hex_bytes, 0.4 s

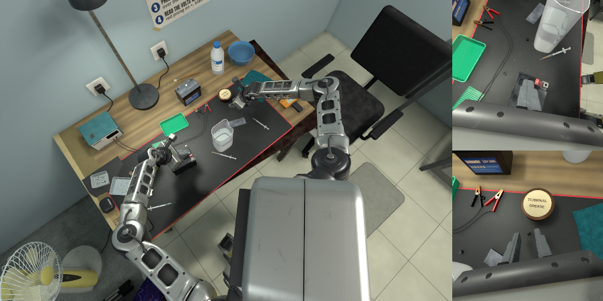R 36 968 609, -42 87 26, 52 0 85, 29. L -180 917 321, 44 82 36, 63 0 -78, 0. Base. Camera 1019, 0 94 34, 100 0 0

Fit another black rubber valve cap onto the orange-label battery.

800800800800800800BD989A80071B800800800FFF800800800
